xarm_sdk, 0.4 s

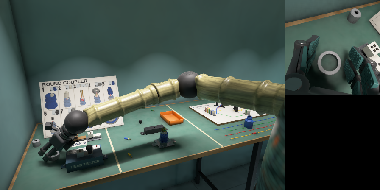R 905 214 35, 64 32 -70, 46 -89 1, 63. Camera 127 358 496, 72 -62 -31, -65 -76 -2
arm.set_servo_cartesian([905.2, 214.4, 35.2, 179.0, -45.5, 28.0])
arm.set_gripper_position(476)

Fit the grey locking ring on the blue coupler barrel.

arm.set_servo_cartesian([904.2, 214.6, 35.5, 179.5, -45.9, 27.6])
arm.set_gripper_position(172)
